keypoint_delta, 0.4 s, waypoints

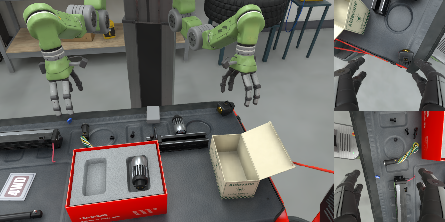R -308 542 679, 9 99 -8, 5 -9 -99, 126, tips 18 -74 147, 18 74 147, -18 74 147, -18 -74 147. L 260 576 757, -1 97 -23, -46 20 87, 112, tips 18 64 147, 18 -64 147, -18 -64 147, -18 64 147. Camera 686, 1 65 76, 100 -1 0

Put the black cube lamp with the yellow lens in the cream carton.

R499500501501500500501499500 L461517548532501458505488505t500490500i500517500m500517500r500483500
